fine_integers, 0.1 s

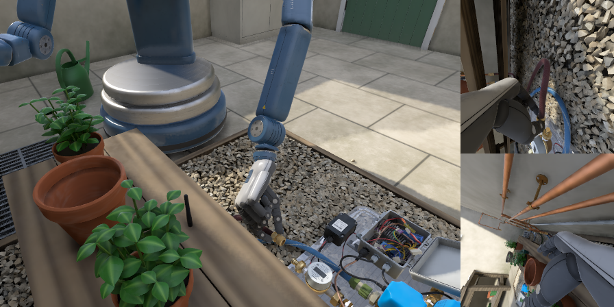R 832 -106 552, 2 100 1, 91 -1 -42, 136, tips 21 -16 175, 30 148 177, 6 149 178, -18 150 173, -40 147 146. L 770 535 132, 47 55 -69, -59 78 22, 3, tips 20 -52 175, 22 -90 178, 9 -64 89, -14 -61 79, -31 -59 72. Camera 1295 485 775, -80 -10 -59, -11 99 -2
83183,-10574,55220,-13849,-8693,-8991,13630,2125,-1550,17527,2993,14845,17698,563,14915,17795,-1779,14970,17269,-3988,14702,14586,76991,53454,13225,-6641,23147,5649,305,2000,-5228,17477,2157,-8970,17829,945,-6355,8949,-1420,-6079,7937,-3118,-5940,7224

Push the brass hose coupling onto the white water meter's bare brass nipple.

83178,-10578,55225,-13831,-8696,-9003,13630,2119,-1548,17527,2995,14843,17699,560,14914,17796,-1782,14967,17270,-3989,14700,14588,77729,54429,13108,-5660,23418,5314,0,2792,-9937,15085,3257,-3544,15072,939,-6363,8951,-1468,-6050,7940,-3024,-5846,7292
